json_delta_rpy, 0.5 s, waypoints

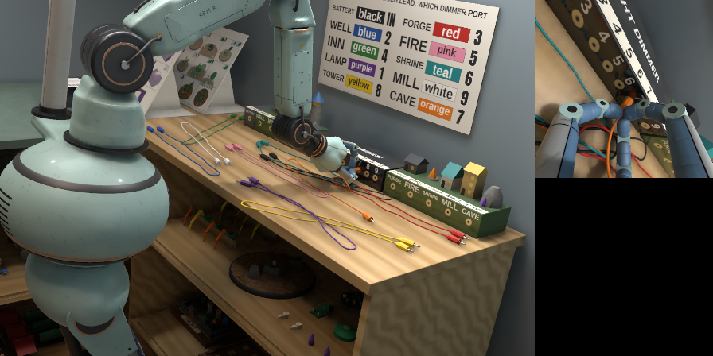R 611 -33 33, 87 6 -50, 31 -84 44, 4, tips 0 -11 133, 7 4 132, -10 5 133. Base. Camera -437 -1158 539, 54 77 -34, 84 -54 11

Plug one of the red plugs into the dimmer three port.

{"arm": {"position": {"x": 1.6, "y": 0.0, "z": -0.9}, "rotation": {"roll": 0.0, "pitch": 0.0, "yaw": -0.1}, "grip": 0.19, "thumb": {"thumb_x": 0.0, "thumb_y": -10.7, "thumb_z": -0.1}, "index": {"index_x": 11.6, "index_y": 6.5, "index_z": 0.3}, "middle": {"middle_x": -9.0, "middle_y": 5.5, "middle_z": -0.7}}, "base": {"forward": -0.3, "left": 0.0, "turn_left": 0.0}}
